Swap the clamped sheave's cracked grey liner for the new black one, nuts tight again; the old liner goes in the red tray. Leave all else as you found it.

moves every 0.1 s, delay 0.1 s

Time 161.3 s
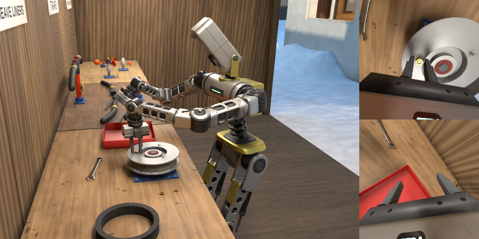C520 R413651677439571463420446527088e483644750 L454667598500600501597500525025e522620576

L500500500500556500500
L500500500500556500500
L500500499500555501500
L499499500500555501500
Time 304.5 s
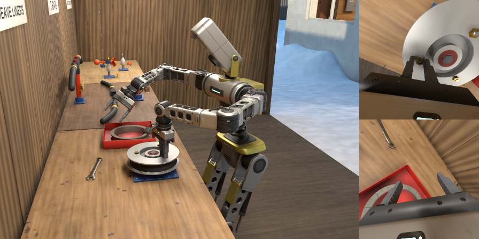C520 R413651678439571463420446528090e481609761 L485667588500600501443499582025e546612549

L500500500500444500500
L500500500500444500500
L500500500500444500500
L500500500500445500500
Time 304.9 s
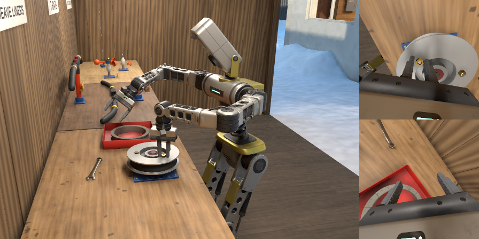C520 R413651678439571463420446528090e481609761 L485667588500600501401500512025e546611549

L500499500500445500500
L500500500500444500500
L500500500500444500500e499497500
L500500500500445499500
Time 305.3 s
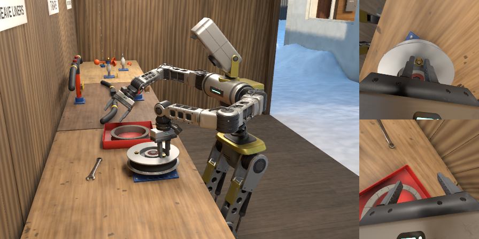C520 R413651678439571463420446528090e481609761 L485667588500600500425500434025e546611549

L500500500500445500500
L500500500500444500500
L500500500500444500500
L500500500500444500500
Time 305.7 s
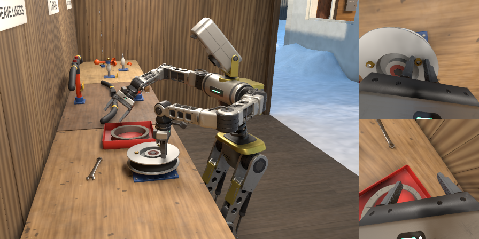C520 R413651678439571463420446528090e481609761 L485667588500600500498500400025e546611549

L500500500500444500500
L500500500500444500500
L500500500500445500500e501497499
L500500500500445499500
